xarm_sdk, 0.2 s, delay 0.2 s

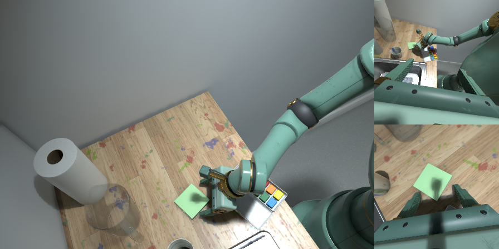R 533 -274 934, 50 -30 -81, -47 -88 3, 84. L 432 84 1283, -17 -79 -59, -99 15 8, 110. Camera 612 -18 1752, -15 -52 -84, -89 44 -11
right.set_servo_cartesian([532.6, -274.3, 934.0, 177.9, -35.8, -26.9])
right.set_gripper_position(646)
left.set_servo_cartesian([432.5, 84.0, 1282.9, 172.4, -53.8, -92.3])
left.set_gripper_position(850)

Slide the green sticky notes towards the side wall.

right.set_servo_cartesian([532.0, -274.0, 923.1, 178.0, -35.8, -26.9])
left.set_servo_cartesian([432.4, 84.3, 1283.0, 172.4, -53.8, -92.4])
